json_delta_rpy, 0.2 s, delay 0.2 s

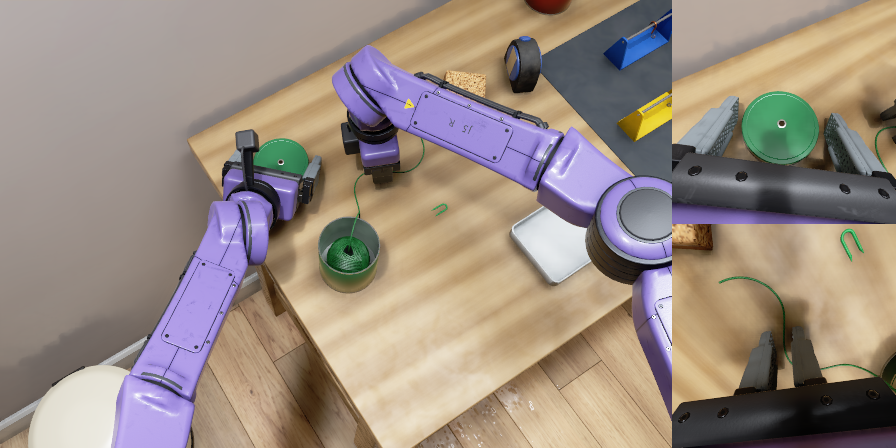R 644 -241 14, -5 -11 -99, -91 41 0, 20. L 724 -118 20, 60 -56 -58, -68 -73 0, 94. Camera 269 54 892, 34 -20 -92, -50 -86 0

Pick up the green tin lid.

{"right": {"position": {"x": 0.1, "y": 0.1, "z": 0.0}}, "left": {"position": {"x": 0.4, "y": 0.2, "z": 0.4}, "grip": 0.58}}
